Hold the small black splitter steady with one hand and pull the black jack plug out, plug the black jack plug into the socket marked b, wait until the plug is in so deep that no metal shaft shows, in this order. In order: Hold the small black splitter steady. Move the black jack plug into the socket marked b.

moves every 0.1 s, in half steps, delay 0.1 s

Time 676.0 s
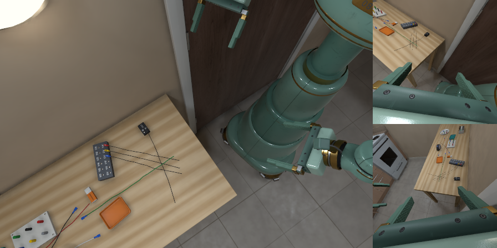C570 R510639361462565434417508555110e593586430 L554669295431563537548501588110e650600302

hold
B501501497
B502504491
B504509482
B506514472
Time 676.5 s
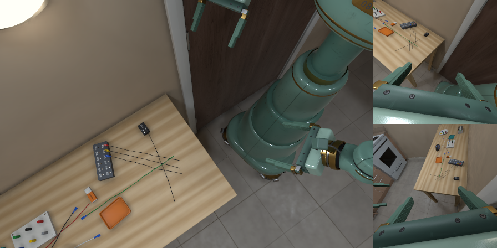C570 R510639362461565435418508557110e594586429 L553669295432563538550501587110e649600301

B509518462
B511522454
B513525447
B515528439
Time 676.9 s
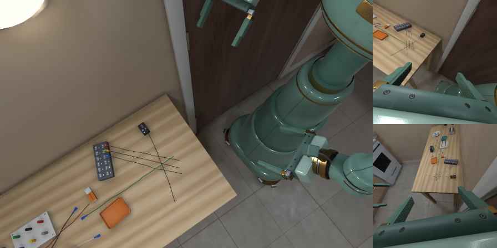C570 R514639364453565440426508566110e604586422 L548669292437563546560501580110e645600288

B516531433
B518534428
B519536423
B520537420
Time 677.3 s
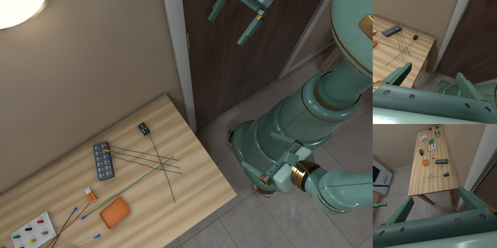C570 R520639367442565451441508580110e619586406 L539669290448563558575501566110e634600267

B521538419
B521538418
B520538419
B520537420
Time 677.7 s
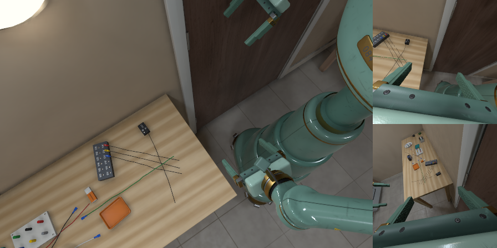C570 R528639369432565466462508592110e634586382 L528669289464563569589501546110e614600244

B520536423
B518534426
B517532431
B516529438
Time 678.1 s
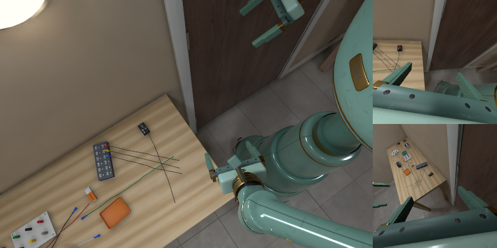C570 R536639368426565483484508598110e643586357 L518669291480563575597501525110e591600227

B514527444
B511523452
B509519460
B507515469
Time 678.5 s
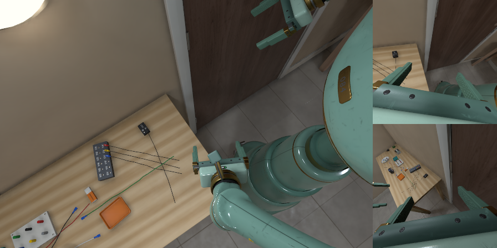C570 R541639367424565495500508600110e645586338 L511669293493563578600501509110e572600219

B505510478
B503505488
hold
hold
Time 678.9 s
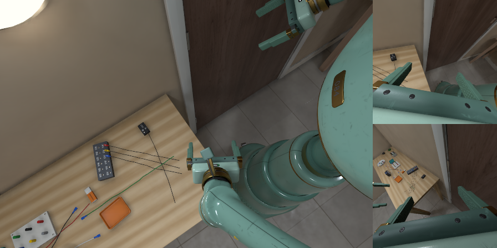C570 R543639367424565499505508600110e645586330 L509669295497563578600501503110e564600216

hold
hold
hold
hold
